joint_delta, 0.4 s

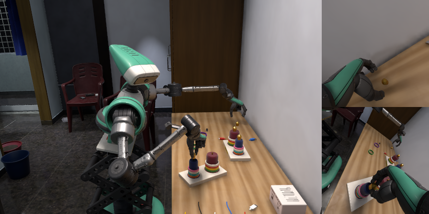R joints 14 62 21 122 102 -95 -40, 397 -299 138, 0 0 -100, 32 95 1, 15, tips 15 31 124, 25 61 125, 6 61 125, -10 43 56, -22 42 51. L joints 94 39 -73 53 66 -59 20, 751 329 80, 0 0 -100, -100 -7 0, 64, tips 15 -7 125, 24 -86 125, 7 -86 126, -10 -40 66, -22 -39 60. Torso joints 162. Base. Camera 313 -1359 742, -5 94 -33, 100 4 -4

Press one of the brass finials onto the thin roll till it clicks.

R502500484494491510493486t501513496i497492497m500494498r500500500l501500500 L500499500499500500500499t500500500i500500501m500500500r500500500l500500500 B500500500
